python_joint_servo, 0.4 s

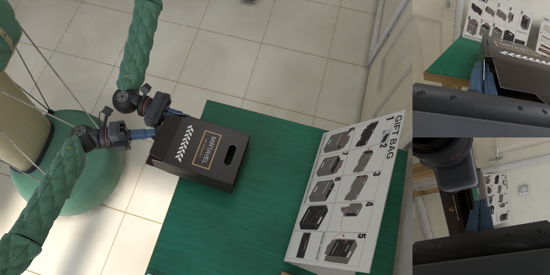R joints 51 44 -104 125 -51 -70 -168, 607 -43 873, 93 36 -3, 1 4 100, 1. L joints 48 37 -96 115 -46 -82 -77, 689 41 851, 100 -7 -1, -7 -100 2, 1. Torso joints 741. Base. Camera 946 -470 1969, -14 38 -91, 96 27 -4
right.servo_j([0.894, 0.775, -1.807, 2.189, -0.899, -1.224, -2.926])
right.gripper.move(0.001)
left.servo_j([0.846, 0.638, -1.683, 2.008, -0.807, -1.425, -1.336])
left.gripper.move(0.001)
torso.move(0.741)
base.move(0.000, 0.000, 0.000)

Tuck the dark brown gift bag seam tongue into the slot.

right.servo_j([0.906, 0.774, -1.820, 2.192, -0.858, -1.224, -2.997])
right.gripper.move(0.000)
left.servo_j([0.847, 0.638, -1.683, 2.007, -0.806, -1.426, -1.339])
left.gripper.move(0.000)
